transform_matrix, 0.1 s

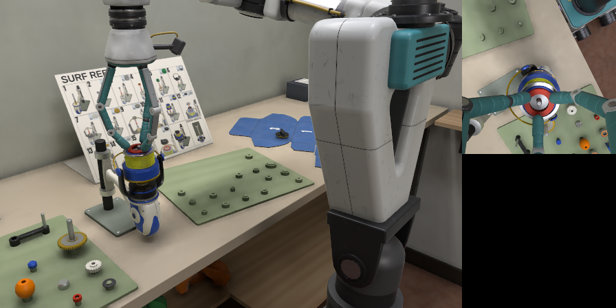R 401 154 209, 0 0 -100, -49 87 0, 28, tips 0 -19 199, 17 12 199, -19 10 200. Camera -204 550 486, 63 -67 -39, -73 -69 1
matrix: -0.870 -0.494 0.000 0.401 -0.494 0.870 0.003 0.154 -0.001 0.003 -1.000 0.209; gripper: 0.028; thumb: 0.000 -0.019 0.199; index: 0.017 0.012 0.199; middle: -0.019 0.010 0.200

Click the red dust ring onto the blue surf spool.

matrix: -0.870 -0.494 0.001 0.401 -0.494 0.870 0.004 0.154 -0.003 0.003 -1.000 0.209; gripper: 0.013; thumb: 0.000 -0.009 0.196; index: 0.005 0.002 0.194; middle: -0.003 0.002 0.195
